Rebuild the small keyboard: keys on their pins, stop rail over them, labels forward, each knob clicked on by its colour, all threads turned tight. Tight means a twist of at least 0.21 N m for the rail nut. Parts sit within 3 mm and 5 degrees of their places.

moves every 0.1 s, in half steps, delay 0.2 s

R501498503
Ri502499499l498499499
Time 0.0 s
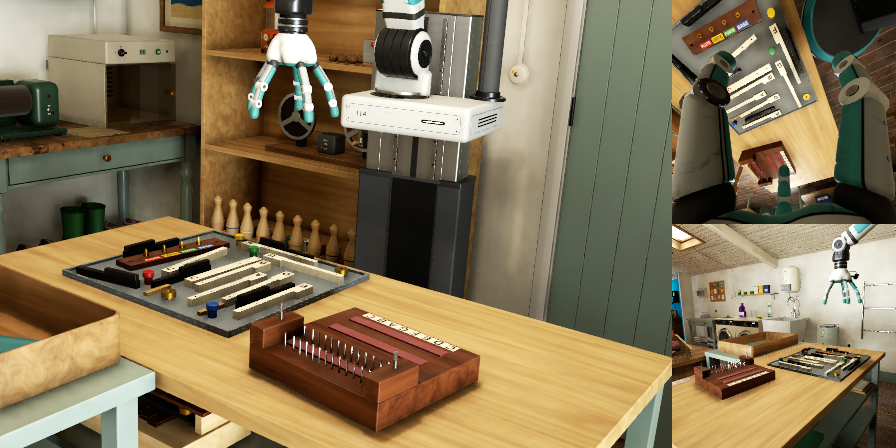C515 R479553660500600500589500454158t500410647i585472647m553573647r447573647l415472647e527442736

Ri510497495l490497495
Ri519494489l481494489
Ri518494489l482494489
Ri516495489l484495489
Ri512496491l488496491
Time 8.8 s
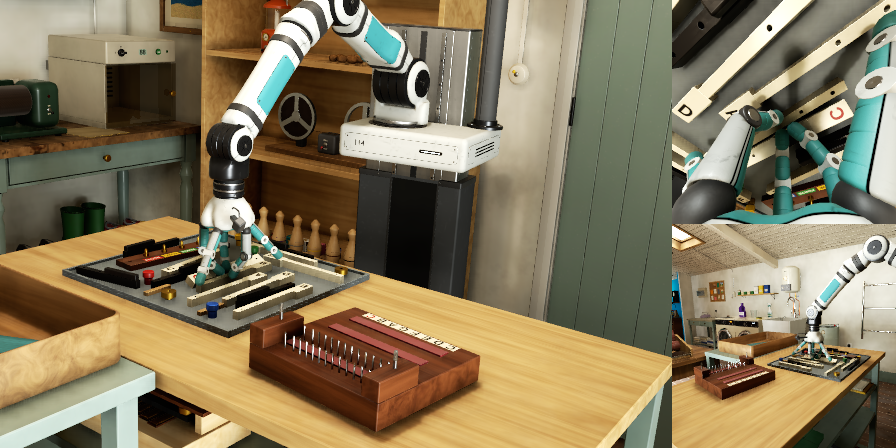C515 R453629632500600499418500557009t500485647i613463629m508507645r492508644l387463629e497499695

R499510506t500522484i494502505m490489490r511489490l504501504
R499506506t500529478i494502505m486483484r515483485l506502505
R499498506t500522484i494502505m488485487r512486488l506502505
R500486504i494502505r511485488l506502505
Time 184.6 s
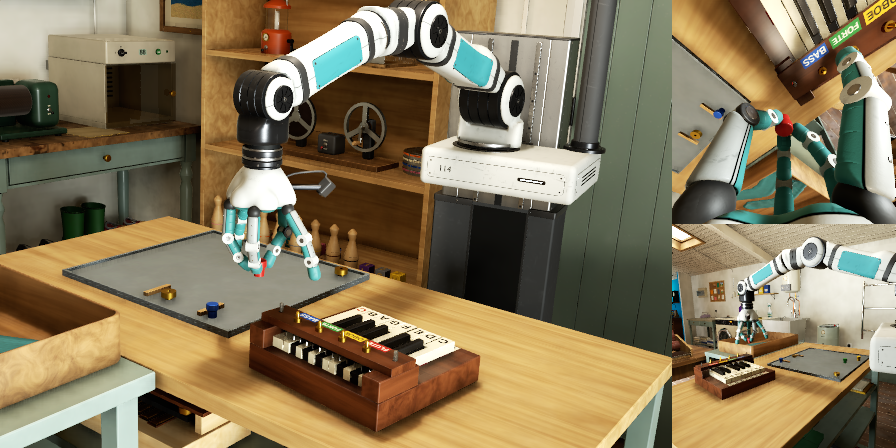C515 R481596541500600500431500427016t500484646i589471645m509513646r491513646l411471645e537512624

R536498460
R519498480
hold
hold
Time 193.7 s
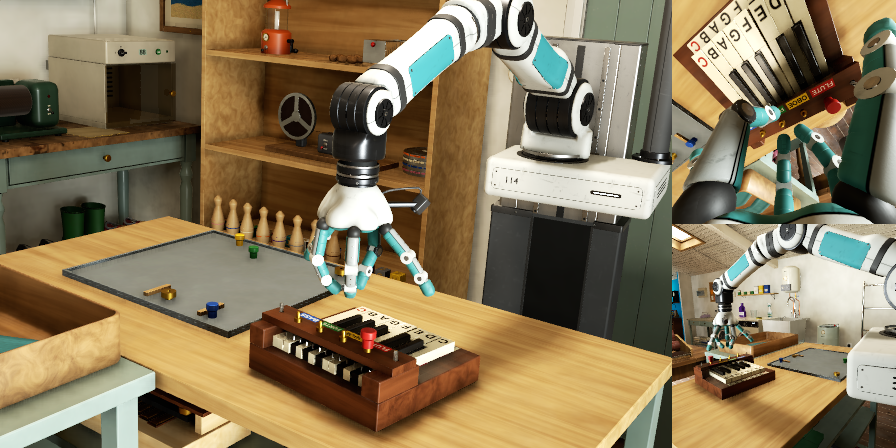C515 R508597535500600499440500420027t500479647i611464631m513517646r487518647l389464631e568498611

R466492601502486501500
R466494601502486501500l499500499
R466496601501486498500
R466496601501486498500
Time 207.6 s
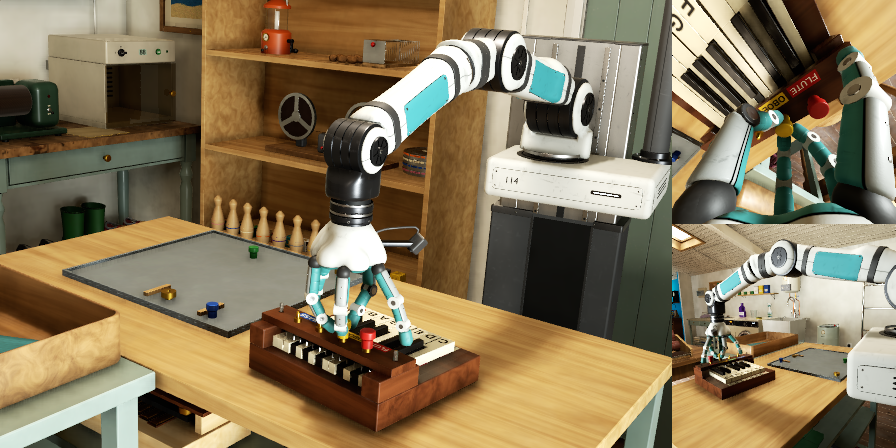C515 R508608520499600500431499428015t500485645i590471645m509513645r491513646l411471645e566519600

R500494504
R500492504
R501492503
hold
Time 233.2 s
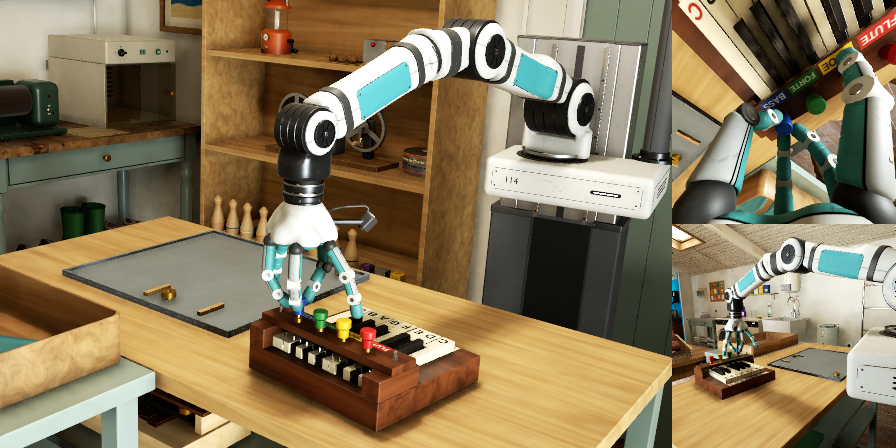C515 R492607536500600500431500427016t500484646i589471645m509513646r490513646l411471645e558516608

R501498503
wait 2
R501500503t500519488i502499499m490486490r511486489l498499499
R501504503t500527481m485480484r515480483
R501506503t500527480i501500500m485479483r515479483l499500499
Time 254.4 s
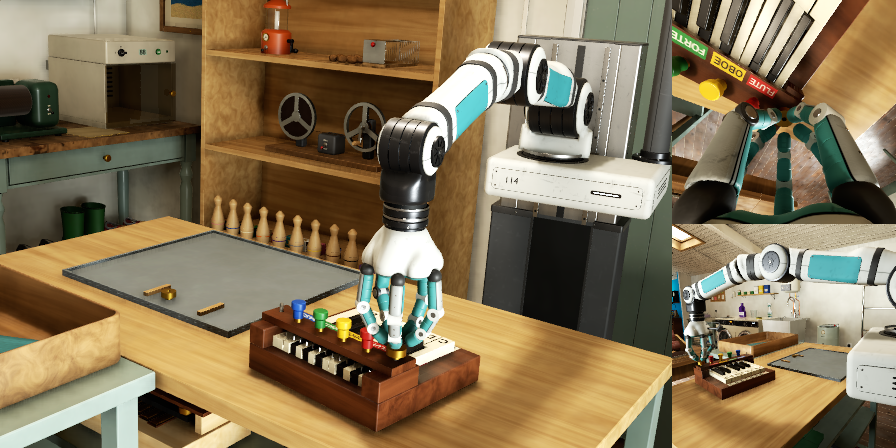C515 R526605506500600500548500412016t500484646i514496647m509513647r491513647l485495647e574524594

R500498504500482500500t500503499i497501498m498498498r502496498l505501498
R498502504500482500500t500506497i490503495m494492495r506491495l510503494
R499500502500482500500t500499500i499500500m500499500r501499500l501500500
R501500503500482500500t500502499i497501498m498497499r502497498l504501498
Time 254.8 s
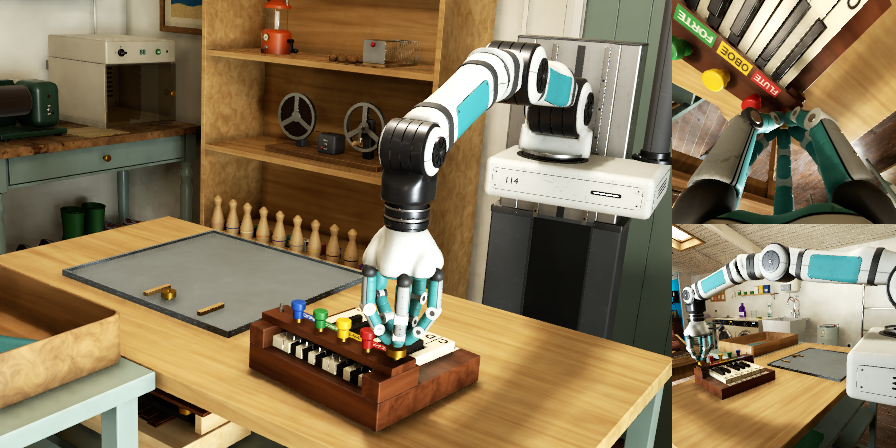C515 R526606506500600500560500420007t500489645i510497645m507509645r493509645l490496645e574524594

Rm499498499
R500498504498496499500i497501498r502497498l504502498
hold
hold
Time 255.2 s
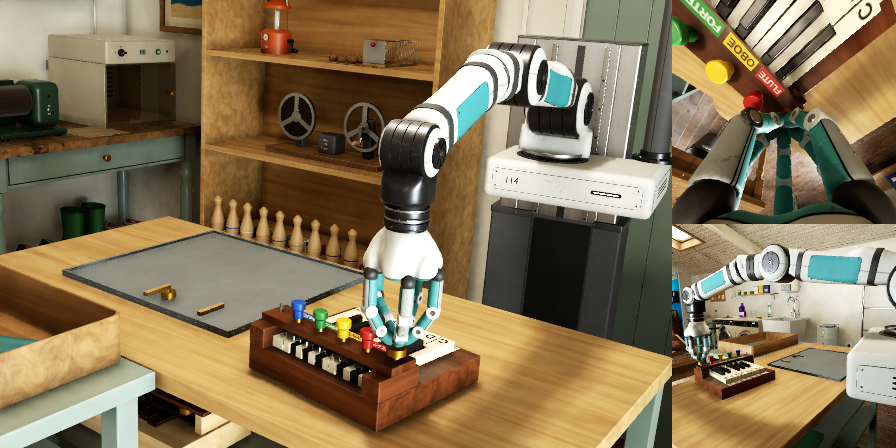C515 R526606506500600500566500425007t500488646i511496645m507509645r493509645l489496646e574524594

R502514505
R502526505500508500500
R501520503500544500500
R501518503500582500500t500504498i493502496m496495496r504494496l507502496
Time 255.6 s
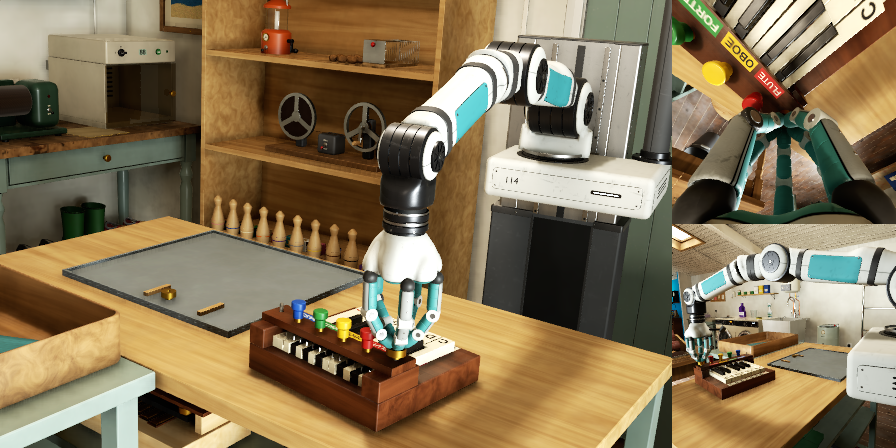C515 R526607506500600499564499423007t500489645i511497645m507509645r494509645l490497645e574524594

R503518504501602498500t500507497i489504494m493491494r506490494l511503494
R503516504501606498500t500508496i489504493r506490493l511503493
R503516504501606498500m493491493r506490493l511503493
R503516504501606498500t500506497i490503494m494492494r505491494l510503494
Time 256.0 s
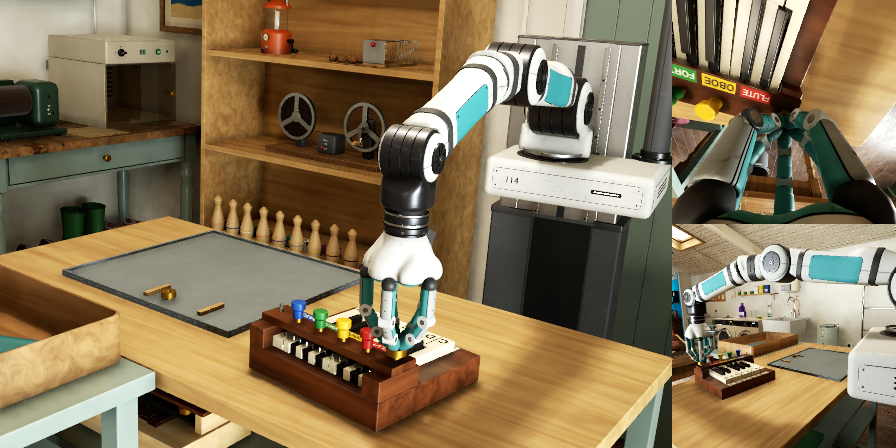C515 R526607506500600500491500400004t500490645i509497645m506508645r495508645l491497645e574524594

R503516504501606498500i491503495r505492495
R503516504501604498500m494493495l509503495
R503516504500604500500t500505497
R501516503500606500500
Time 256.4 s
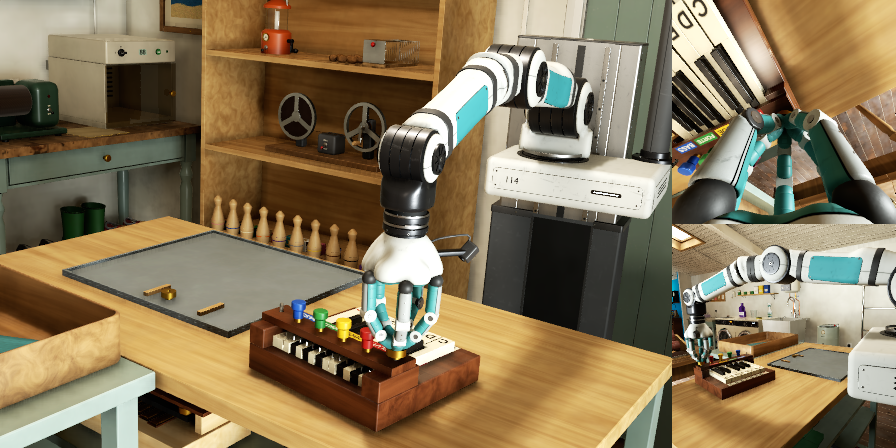C515 R526608506500600500429500429004t500490645i509497645m506508645r495508645l491498645e574525594

R501516503498606499500i492502495m495493495
R501516503498606499500
R501516503501606498500i491503495
R501516503501606498500m494493495
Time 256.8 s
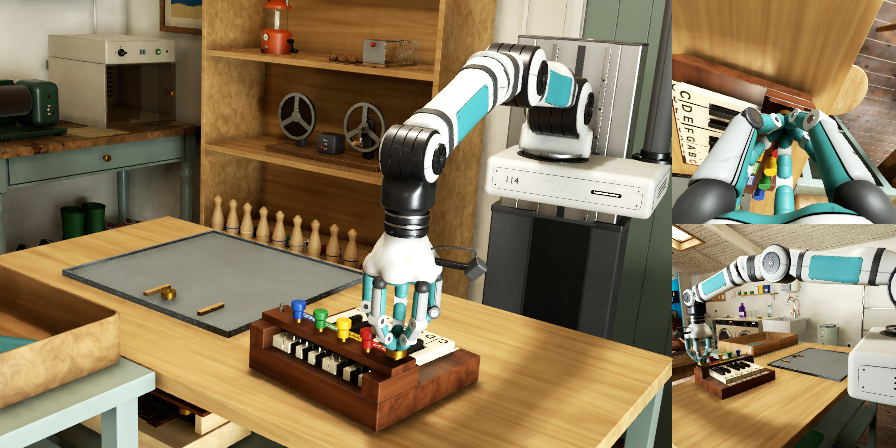C515 R526608506500600500400500500004t500490644i509497645m506508645r495508645l491497645e574524594

R501516503500606500500
R501516503500604500500
R501516503500604500500
R500516504500606500500
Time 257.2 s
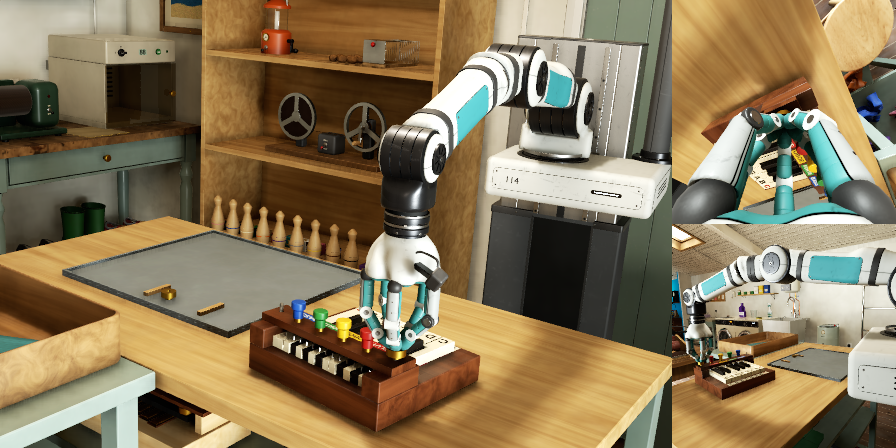C515 R527608506500600500437500577004t500490644i509497645m506508645r495508645l491498645e574525594

R498514504501606498500
R498514504501606498500
R500514504500598500500
R500514504502562501500
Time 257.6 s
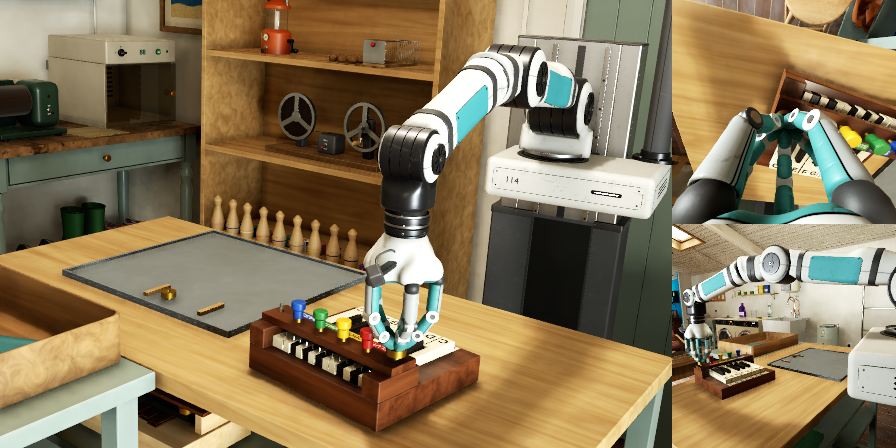C515 R526608506501600500501500600004t500490644i509497645m506508645r495508645l491498645e574525594

hold
R500514504500504500500
hold
hold
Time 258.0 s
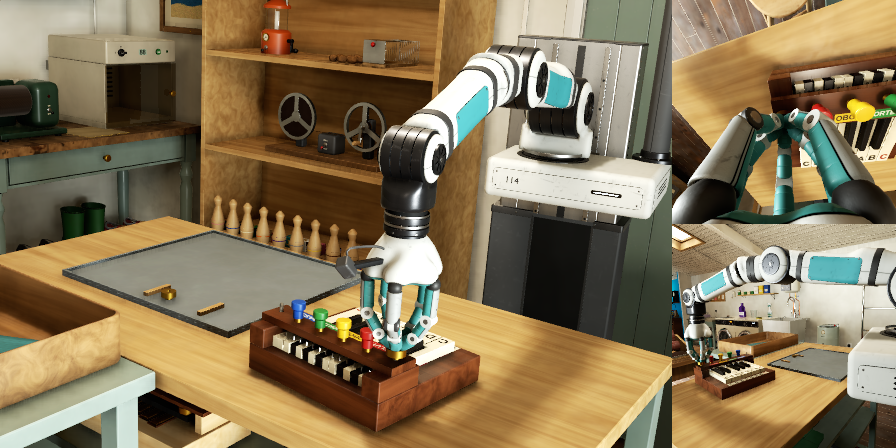C515 R527608506500600499528501596004t500490644i509497645m506508645r495508645l491498645e574525594

R498500504
R498488504501494498500
R498486504500456500500
R500488504499416502500t500505497i492502495m495493495r505493495l509503495
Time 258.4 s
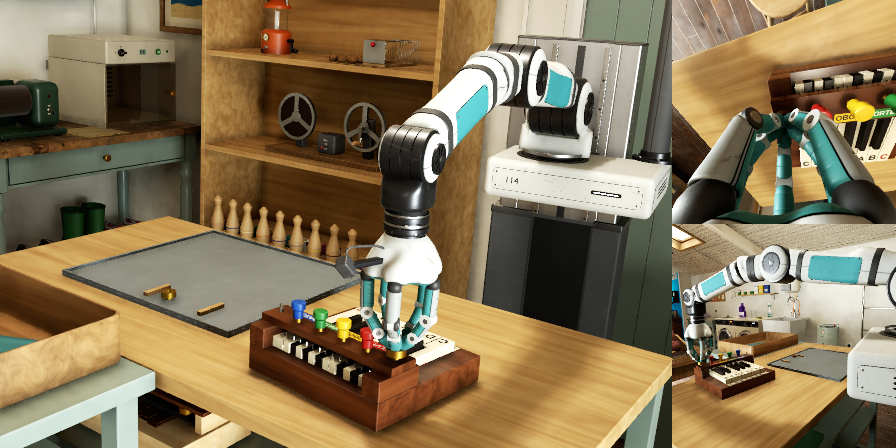C515 R526607506501600500522500598005t500490645i509497645m506509645r495508645l491497645e574525594

R503494504500402500500l508502495
R501496503500438500500t500505498i493502496m495494496r504493495
R499498502500480500500
hold
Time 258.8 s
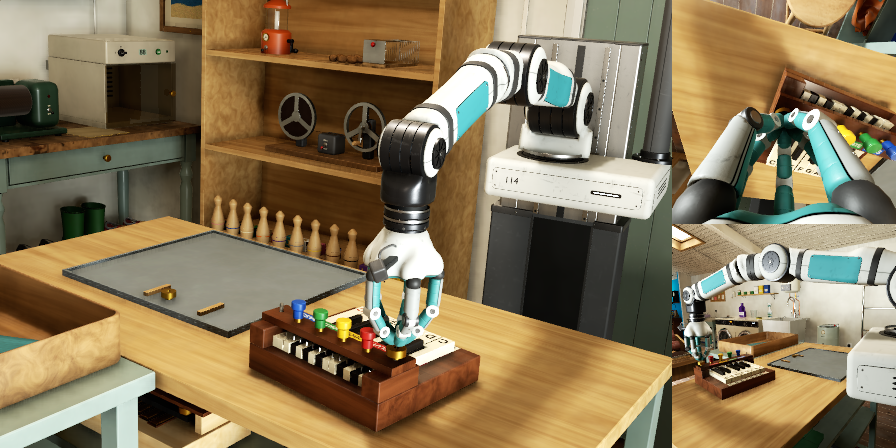C515 R526606506500600500469500595005t500489645i509497645m506509645r495508645l491497645e574524594

R500500504t500498502i502499502m501501502r498502502l497499502
hold
Rt500499500i502500501m501501501r499501501l498500501
hold
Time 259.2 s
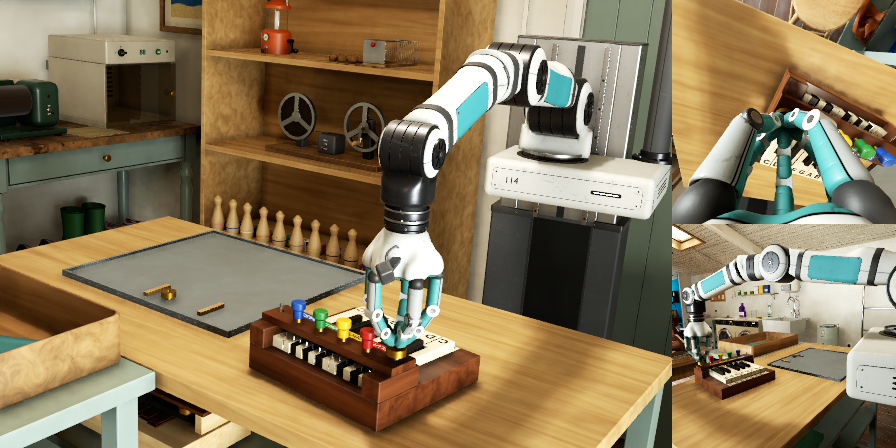C515 R526606506500600500468500595010t500487647i512496647m508510647r493510647l488496647e574524594

hold
R501498503500498500500t500501500
R501498503499470502500
R500498504499428502500
R500496504500404500500m499499500
R500498504501400498500
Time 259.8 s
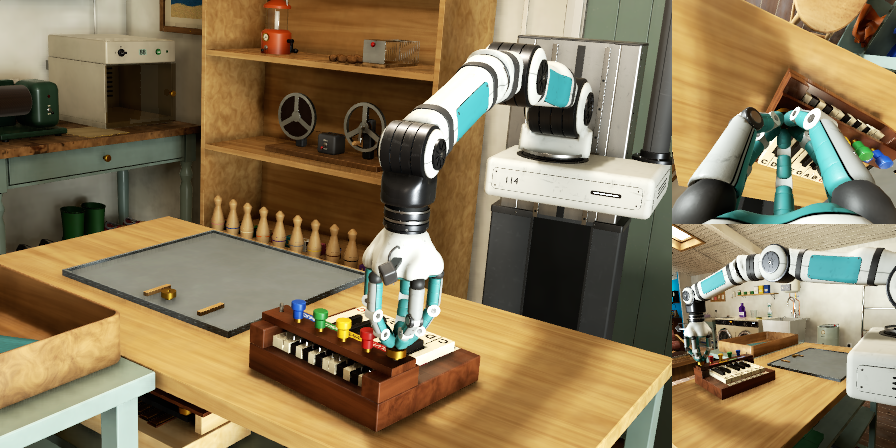C515 R526606506499600500453500588010t500487647i512496647m508511647r493510647l488496647e574523594

R500500504500400500500
R500498504500398500500
R501496503500398500500
R501498503500400500500
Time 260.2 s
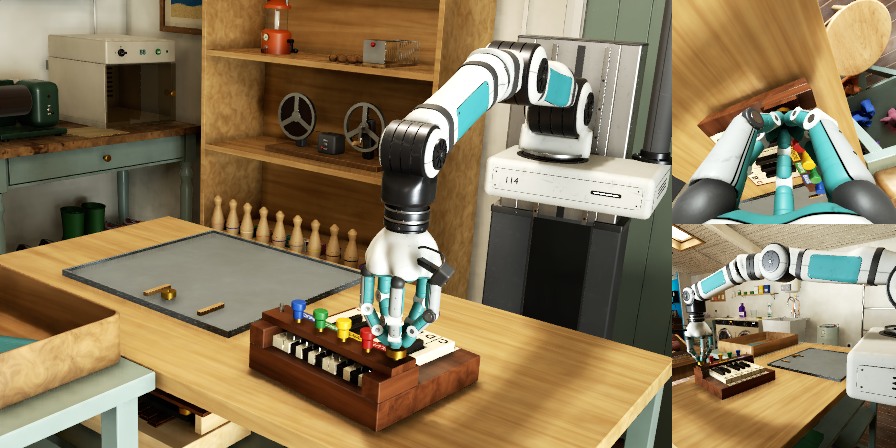C515 R526606506500600500402500522009t500487647i512496647m508510647r493510647l488496647e574523594

R501500503500400500500
R501498503500398500500
R500498504500398500500
R500498504500398500500
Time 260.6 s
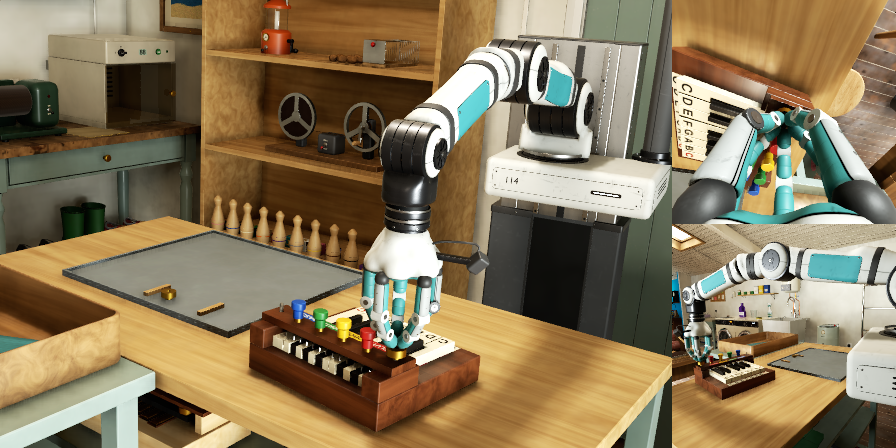C515 R526606506500600500410500456009t500487647i512496647m508510647r493510647l488496647e574523594

R498498504500400500500
R499498502500400500500
R501498503500398500500
R501498503500398500500
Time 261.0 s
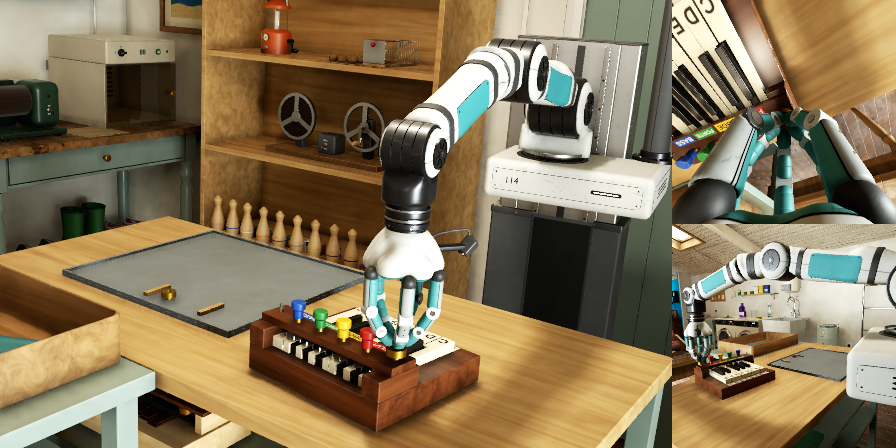C515 R526606506500600500466500406009t500488647i512496647m508510647r493510647l488496647e574523594

R500498504500400500500
R500498504500400500500
R500498504500398500500
R501498503500398500500
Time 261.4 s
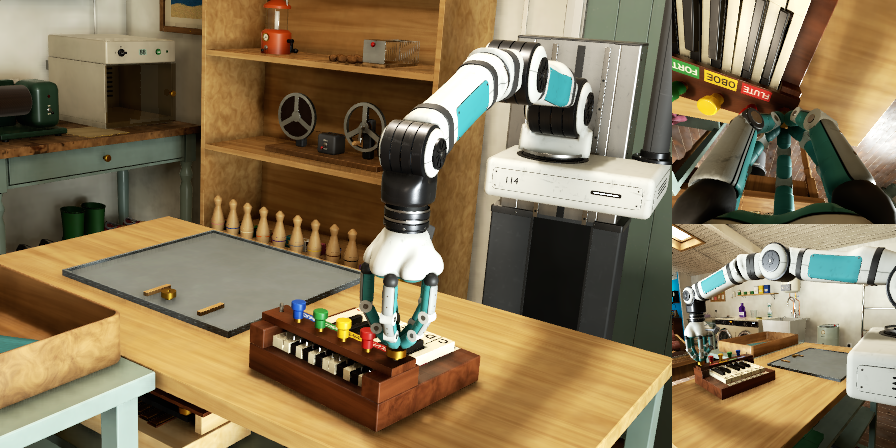C515 R526606506500600500549500413009t500488647i512496647m508510647r493510647l488496647e574523594

R501498503500398500500
R501498503500398500500
R500498504499400502500
R500498504499400502500
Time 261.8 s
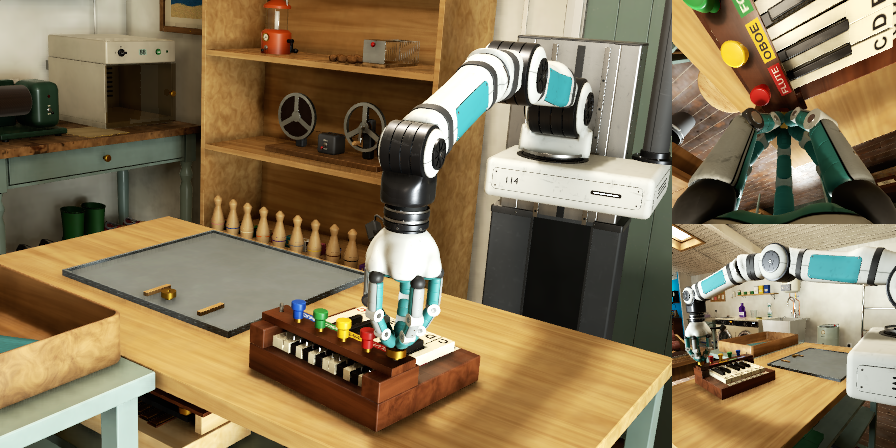C515 R526606506500600500596500472009t500488647i512496647m508510647r493510647l488496647e574524594

R501496503500398500500
R499498502500398500500
R499498502500400500500
R500498504500418500500
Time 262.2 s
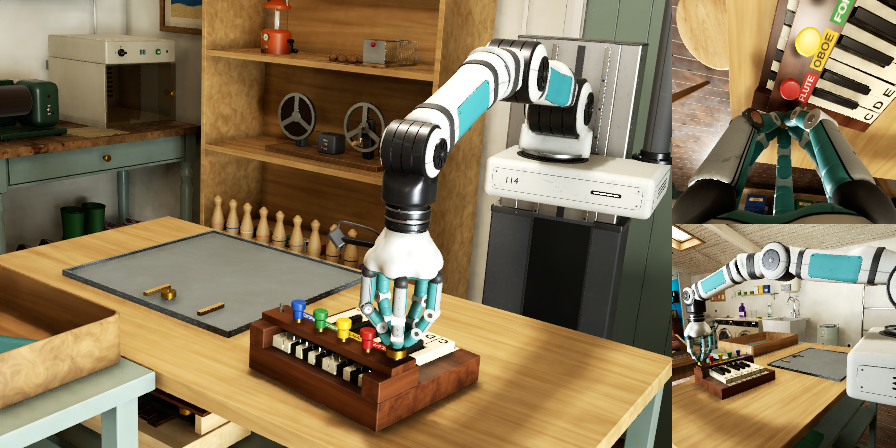C515 R526606506500600500592500538009t500488647i512496647m508510647r493510647l488496647e574523594

R500498504500458500500
hold
hold
R500514504
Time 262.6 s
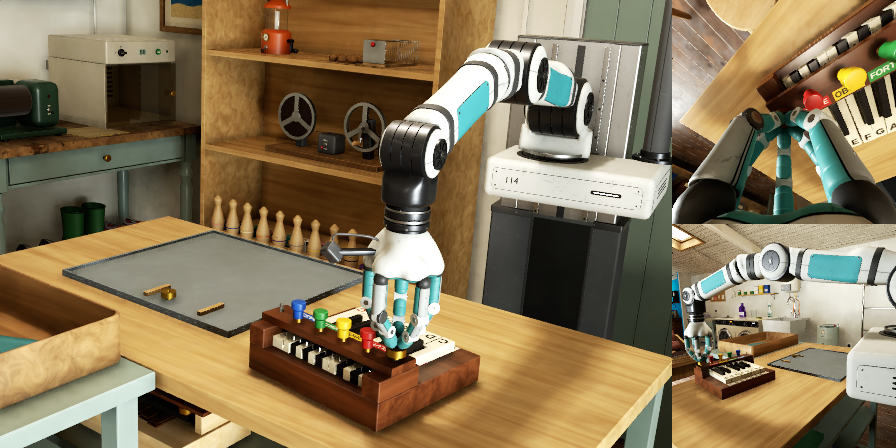C515 R526606506500600500565500576009t500488647i512496647m508510647r493510647l488496647e574523594

R502526505498508499500
R502520505498544499500
R500520504501584498500
R501520503501602498500
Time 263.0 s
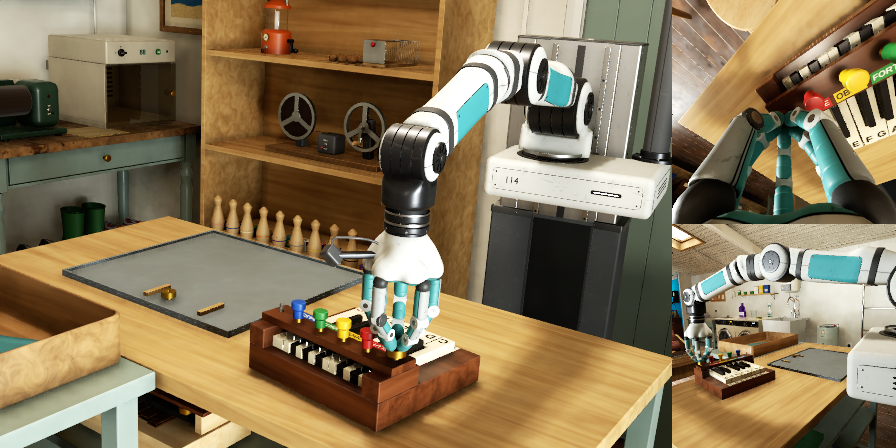C515 R526607506500600499570501571009t500487647i512496647m507510646r493510646l488497647e574523594

R501520503501606498500m500501500l500499500
R501518503501606498500
R500518504501606498500
R500518504500606500500i500500501m500501501
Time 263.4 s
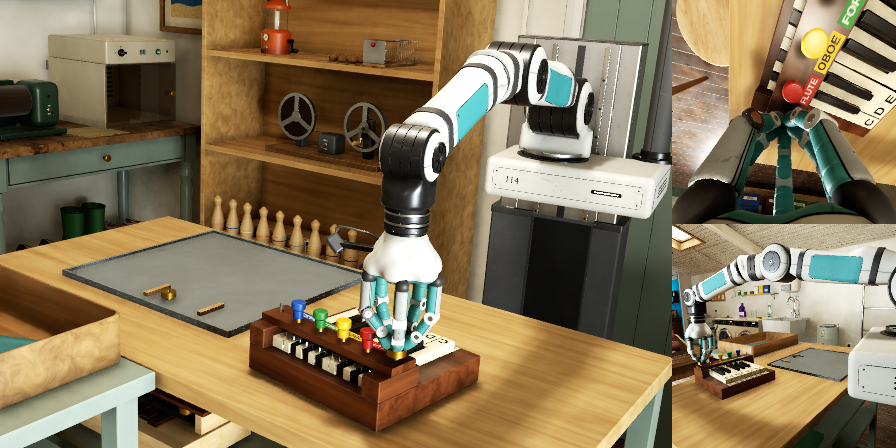C515 R526607506500600499600500495009t500487647i512496646m507509646r493510646l489497646e574525594

R500518504502608501500r499500501
R500518504501608498500l499499501
R500518504501606498500
R500518504501606498500i501500501
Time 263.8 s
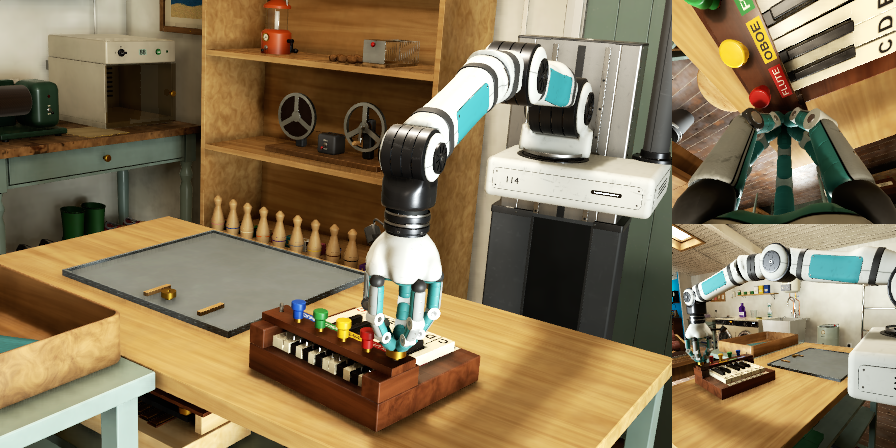C515 R527607506500600500573500432008t500487647i511496646m507509646r493510646l489496646e574524594

R500518504500608500500m500502501
R500518504500608500500m500501501l499499501
R500518504501606498500
R500518504501606498500
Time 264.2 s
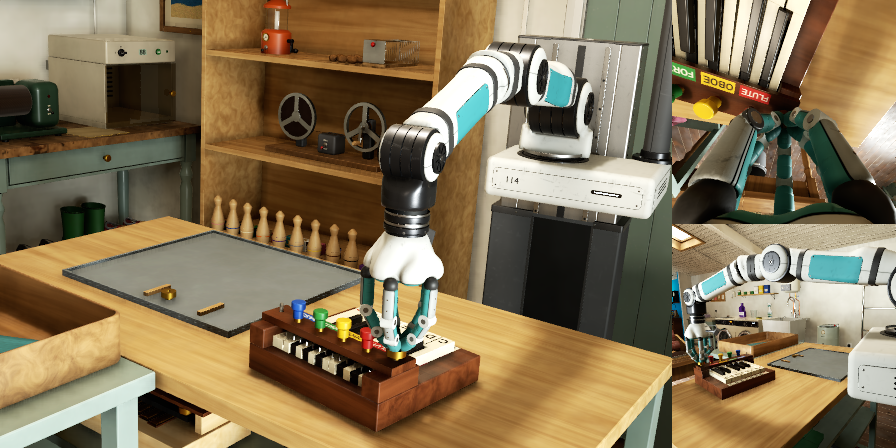C515 R527607506500600499502499400008t500487647i511496646m507509646r493510646l489496646e574524594

R499518506503606499500m500502501r498500501
R499518506501606498500i502501501
R499518506501608498500
R501518507501608498500
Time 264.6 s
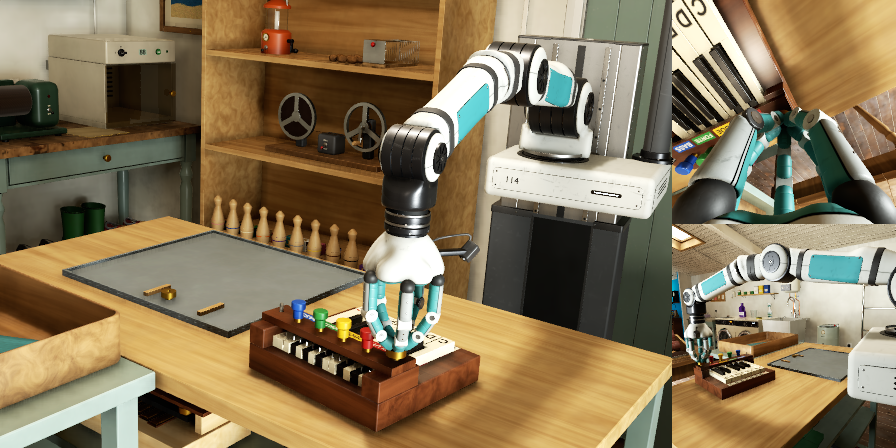C515 R526607506500600499424499436008t500487647i511496646m507509646r493510646l489496646e574524594

R501518507501606498500l499499501
R501518507501606498500i502501502l498499502
R501518507501606498500m501503501
R502518505501608498500
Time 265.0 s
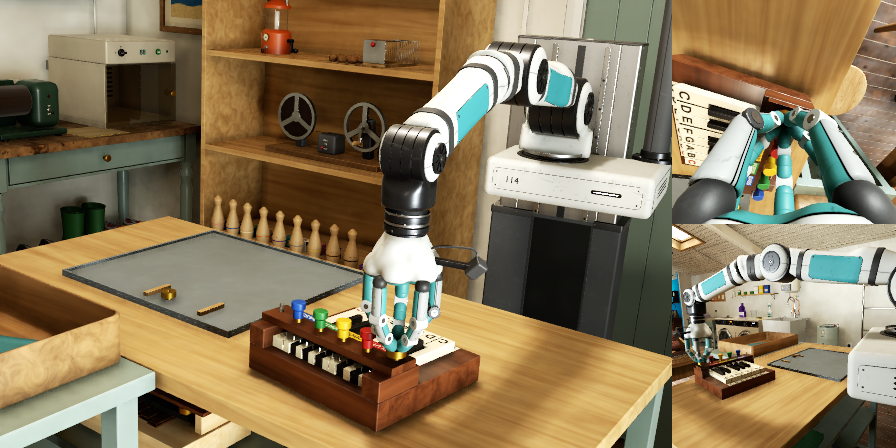C515 R526607506500600499400500510008t500487647i511496646m507509646r494510646l489496646e574524594

R501518507503608499500r497500501
R501518507503606499500m500501500
R501518507501606498500
R501518507501606498500i503500501m500499500r497500501
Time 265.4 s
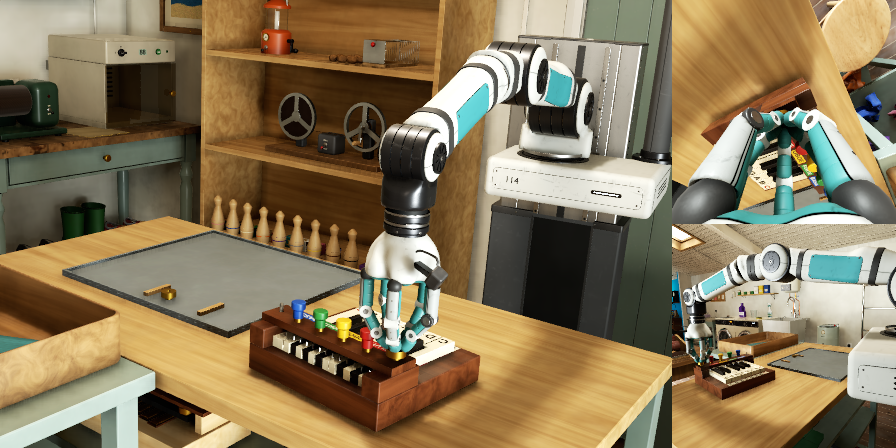C515 R526607506499600499438500578009t500487647i511496647m508511647r493510647l489497647e574524594

R502518505501606498500
R502518505501606498500
R502518505501580498500l497498501
R502518505502538501500i503501501
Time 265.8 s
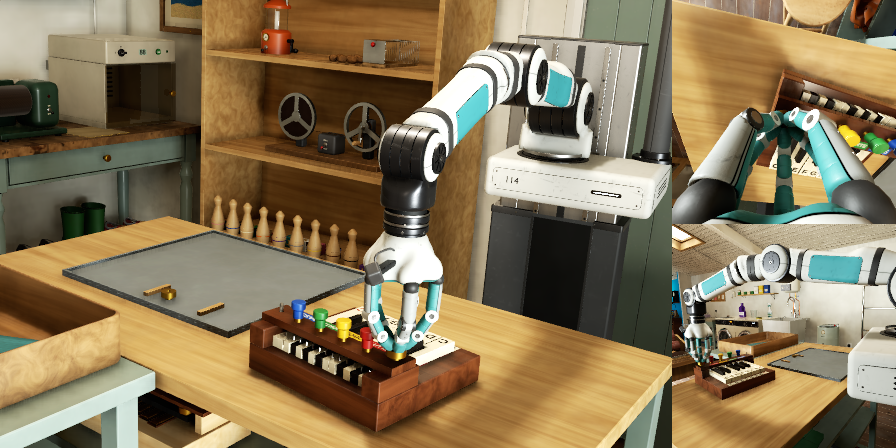C515 R526607506500600499502501600009t500487647i511496647m508510647r493510647l489496647e574524594

Rm499499500
Ri504501501
R502518505501500498500r496501502l497499502
R501508503
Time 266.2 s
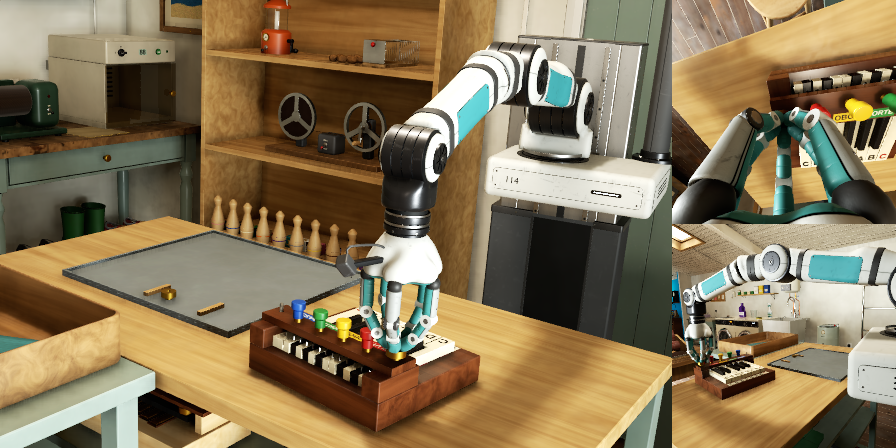C515 R526607506499600500528500596009t500487647i511496646m507510646r493509646l489496646e574524594

R501494503
R501488503500472500500
R501490503498430499500i499500500r500501500l499500500
R501494503498404499500i498500500r502500499l502501499
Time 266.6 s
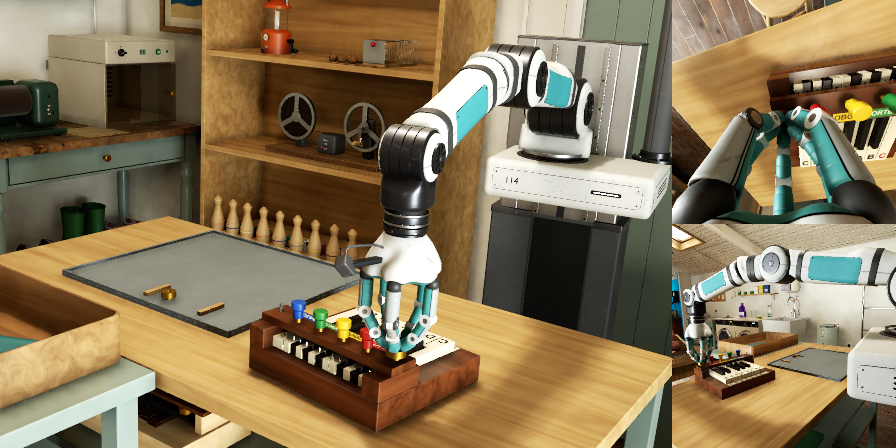C515 R526607506500600500520500598010t500488647i514497647m507510647r490510648l486495648e574524594

R500496504500396500500i497500499r503500499
R501498503499396502500m501500500l502501499
R501498503500396500500
R500498504500394500500
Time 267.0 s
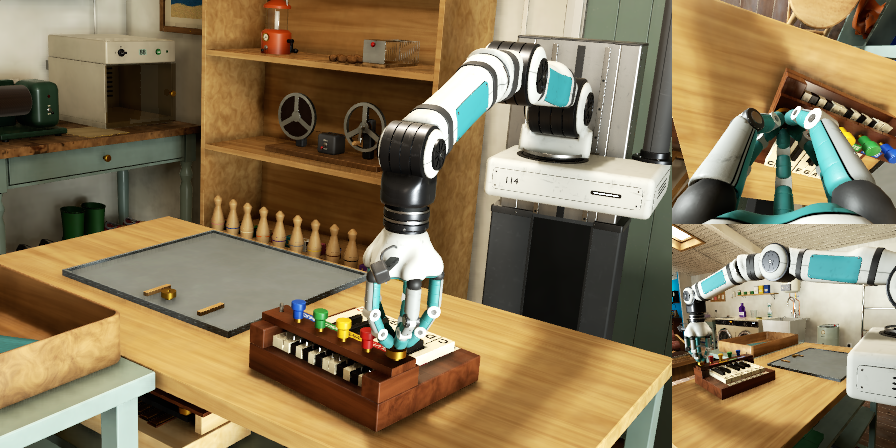C515 R526606506500600500456500590009t500488647i513496647m507510647r492511647l487496647e574523594

R500498504500394500500
R500498504500396500500
R499498502500396500500
R499498502500394500500
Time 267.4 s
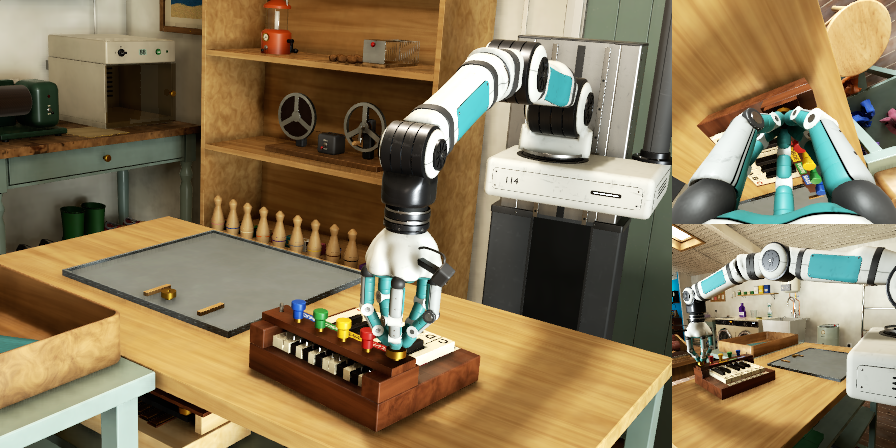C515 R526606506500600500402500521009t500488647i513496647m508510647r492511647l487496647e574523594

R500498504500394500500
R500498504500396500500
R501498503500396500500
R501500503500396500500
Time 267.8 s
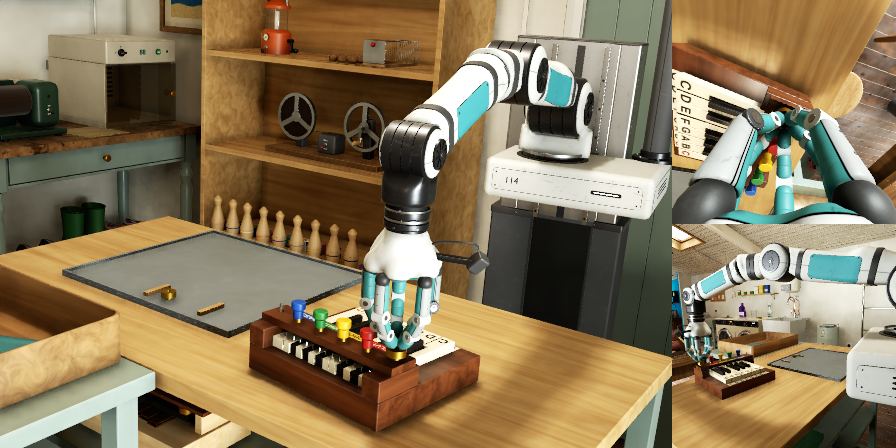C515 R526606506500600500417500445009t500488647i513496647m508510647r492511647l487496647e574523594

R501498503500394500500
R500498504500394500500
R500498504500396500500
R500498504500396500500
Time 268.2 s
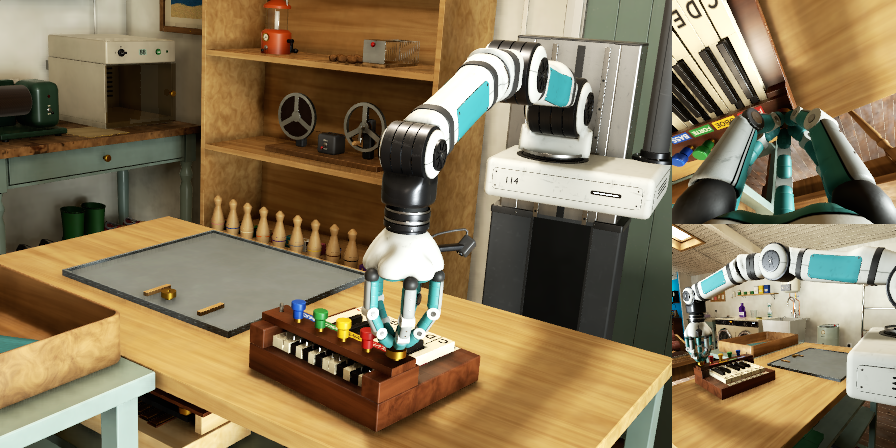C515 R526606506500600500472500404009t500488647i513496647m508510647r492511647l487496647e574523594

R499498502500396500500
R499498502500394500500
R500498504500394500500
R500498504500396500500
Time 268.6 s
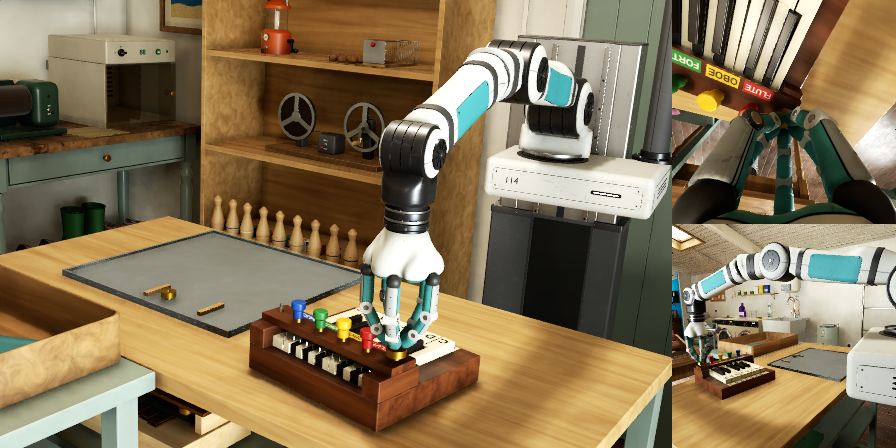C515 R526606506500600500557500418009t500488647i513496647m508510647r492511647l487496647e574524594

R501498503500396500500
R501498503500394500500
R501498503499394502500
R500498504497396501500
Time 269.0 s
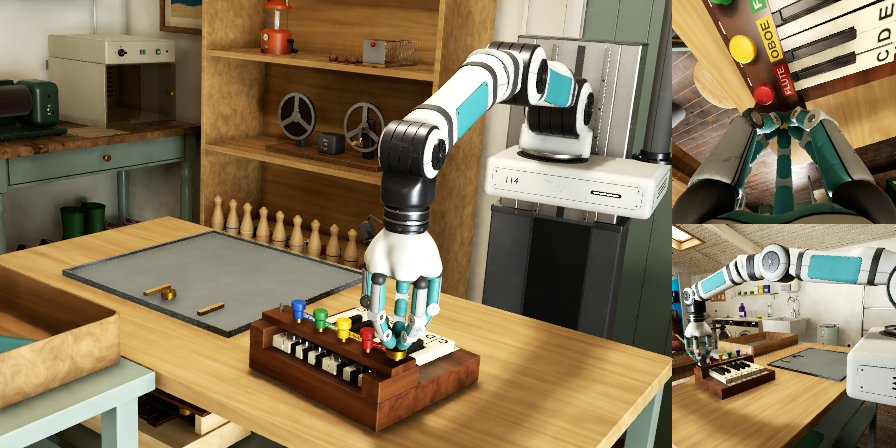C515 R526606506500600500599500484009t500488647i513496647m508510647r492511647l487496647e574524594

R500498504500396500500
R499498502500396500500
R501498503500408500500
R500496504500448500500
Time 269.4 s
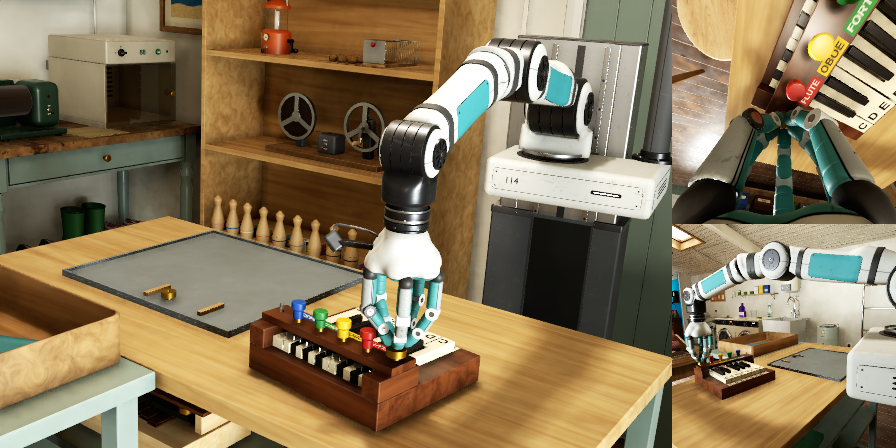C515 R526606506500600500586500551009t500488647i513496647m508510647r492511647l487496647e574524594

R500498504500484500500
hold
hold
R501512503
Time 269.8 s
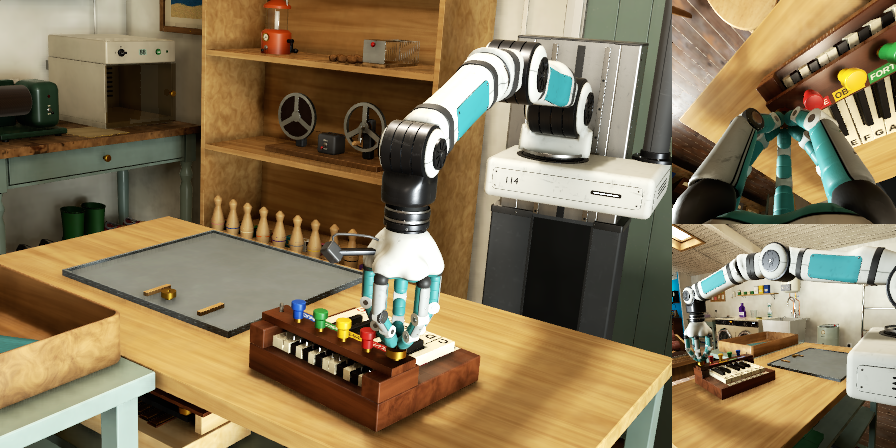C515 R526606506500600500565500576009t500488647i513496647m508510647r492511647l487496647e574523594

R500526504500508500500
R500520504500544500500
R500520504500584500500
R500520504501602498500m499500500
